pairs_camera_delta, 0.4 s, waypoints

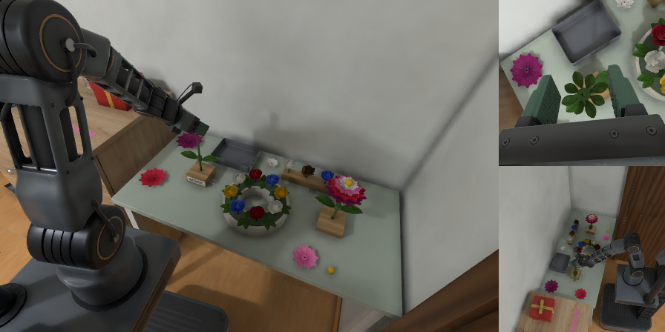R -168 -131 824, 47 18 87, 71 52 -49, 59. Camera 720, 5 -72 -69

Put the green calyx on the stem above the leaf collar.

position x=+2 y=+6 z=+6 grip=-2
